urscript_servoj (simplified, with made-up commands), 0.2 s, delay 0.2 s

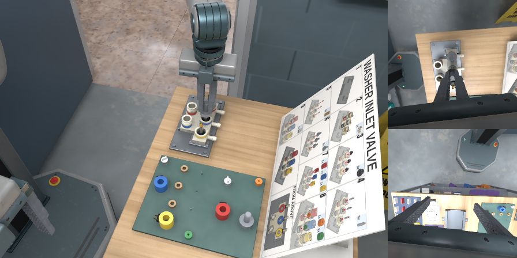R joints 101 56 -81 124 -74 101 -110, 475 -277 238, 0 0 -100, 0 100 0, 128. L joints 80 48 -80 109 -96 95 160, 578 262 82, -1 0 -100, 98 18 -1, 13. Torso joints 713. Camera 777 -346 776, -23 59 -78, 93 36 0
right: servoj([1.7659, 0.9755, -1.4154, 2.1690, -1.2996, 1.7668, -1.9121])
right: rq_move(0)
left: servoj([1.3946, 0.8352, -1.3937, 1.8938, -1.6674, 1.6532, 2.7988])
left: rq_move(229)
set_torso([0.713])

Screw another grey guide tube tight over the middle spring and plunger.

left: servoj([1.3746, 0.8352, -1.4006, 1.8917, -1.6871, 1.6356, 2.7961])
left: rq_move(255)
